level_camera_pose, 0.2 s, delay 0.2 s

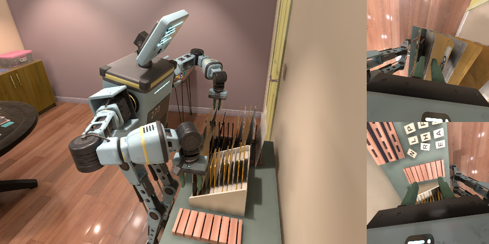R -2 611 622, 1 100 1, -96 1 27, 50. L 182 691 1386, -6 100 3, 96 7 -27, 18. Base. Camera 1686, -2 49 87, 100 5 0
R500653406501600501404501527050 L545673597494600503596507473018 B500500500

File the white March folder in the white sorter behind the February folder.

L545673597494600503596506473018
